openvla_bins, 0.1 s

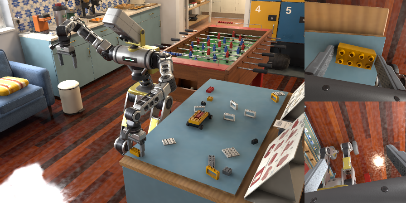R -517 -227 1850, 5 89 45, -83 -21 51, 110. L -81 247 1507, 5 89 45, -75 -26 61, 76. Base. Camera 1743, -5 -89 -45

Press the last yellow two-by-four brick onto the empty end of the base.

128 128 128 128 128 128 255 128 128 128 128 128 128 122 128 128 128
